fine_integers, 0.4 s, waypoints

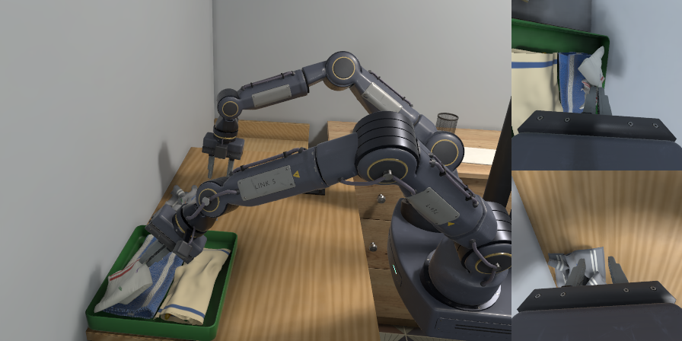R 660 -192 75, 14 0 -99, -99 1 -14, 42. L 720 257 109, 68 -1 -73, 73 -1 68, 3. Base. Camera 418 987 706, 10 -88 -46, -99 -13 2
66040,-19198,7485,-21423,21585,-1446,4237,72003,25701,10854,17966,17692,6936,333,0,0,0

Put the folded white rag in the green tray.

66044,-19197,7478,-21420,21583,-1440,4237,69776,25737,8563,17973,17710,6921,509,3,-21,-2
